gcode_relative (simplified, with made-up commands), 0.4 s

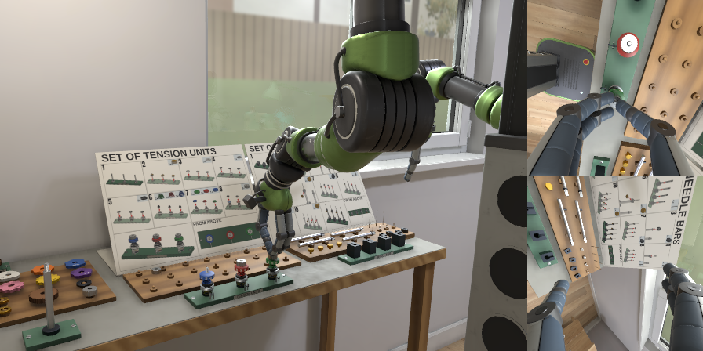R 457 -266 256, 69 -8 -72, 72 4 69, 126, tips 0 -75 146, 12 74 147, -12 74 147. L 388 159 83, -1 0 -100, 99 16 -1, 1, tips 0 10 146, 12 -9 147, -12 -8 147. Base. Camera -420 669 423, 84 -50 -19, -51 -86 2

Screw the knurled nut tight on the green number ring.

T2 G91 G1 X0.1 Y0.1 Z-0.1 A0.1 B0.0 C-3.2 S0.0
